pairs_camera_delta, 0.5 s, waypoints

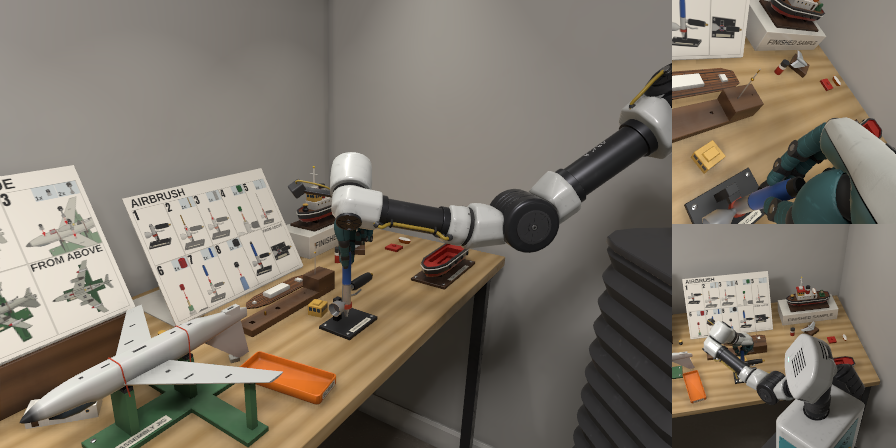R 22 73 1012, 0 95 30, 9 -30 95, 9, tips 16 33 125, 24 56 125, 6 58 126, -10 40 61, -21 40 55. Base. Camera 538, 0 -95 -31

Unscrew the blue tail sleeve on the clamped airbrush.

position x=+0 y=+1 z=+1 rotation rx=+0.4 ry=-58.1 rz=-18.7 grip=-9 thumb thumb_x=+0 thumb_y=+18 thumb_z=-6 index index_x=-2 index_y=-9 index_z=-3 middle middle_x=+0 middle_y=-10 middle_z=-4 ring ring_x=+0 ring_y=+1 ring_z=-4 little little_x=+0 little_y=+1 little_z=-3
